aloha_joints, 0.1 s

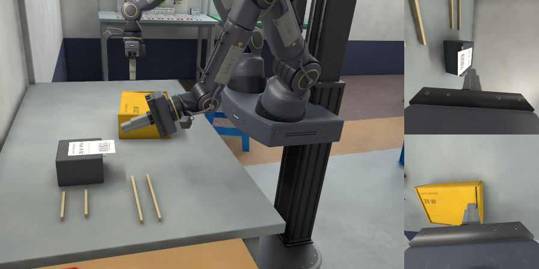R joints -28 38 -34 93 18 54 -4, 506 -149 142, 3 25 -97, -12 -96 -25, 0. L joints 12 38 -4 123 -12 -53 76, 571 268 128, 94 -2 -34, 34 -1 94, 0. Torso joints 508. Base. Camera 651 1173 523, -28 -87 -41, -96 28 6
[0.209, 0.665, -0.078, 2.143, -0.218, -0.925, 1.320, 0.00, -0.484, 0.664, -0.599, 1.622, 0.320, 0.937, -0.074, 0.00, 0.508, 0.000, 0.000, 0.000]

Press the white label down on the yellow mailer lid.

[0.271, 0.836, -0.075, 2.100, -0.288, -1.157, 1.328, 0.24, -0.484, 0.663, -0.599, 1.622, 0.319, 0.937, -0.074, 0.01, 0.509, 0.000, 0.000, 0.000]
